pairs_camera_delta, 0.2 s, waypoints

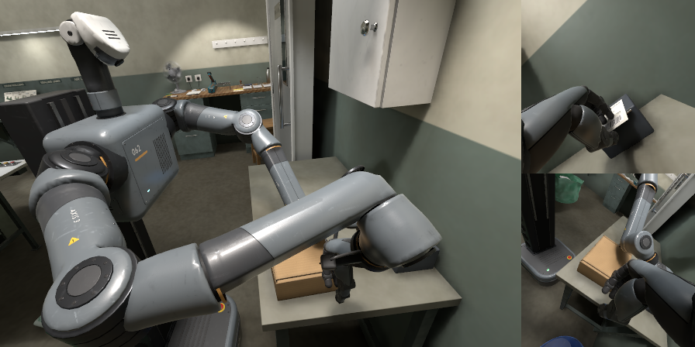R 148 223 467, 0 94 34, -11 -34 93, 20, tips 17 29 124, 25 65 125, 6 65 124, -14 65 121. L 341 182 679, 60 68 42, -79 57 22, 23, tips 17 -27 124, 25 -67 125, 6 -67 125, -13 -40 67. Base. Camera 589, -8 -88 -47

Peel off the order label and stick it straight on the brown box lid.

R: position x=+0 y=+0 z=+0 grip=-1 thumb thumb_x=+0 thumb_y=+0 thumb_z=+0 index index_x=+0 index_y=+0 index_z=+0 middle middle_x=+0 middle_y=-1 middle_z=+0 ring ring_x=+0 ring_y=+0 ring_z=+0 | L: position x=+0 y=+0 z=+0 rotation rx=+0.0 ry=+0.1 rz=+0.0 grip=-9 thumb thumb_x=+0 thumb_y=-5 thumb_z=+0 index index_x=-1 index_y=+6 index_z=+0 middle middle_x=+0 middle_y=+6 middle_z=+0 ring ring_x=+0 ring_y=+0 ring_z=+0 | base forward=-1 left=+0 turn_left=+0.0
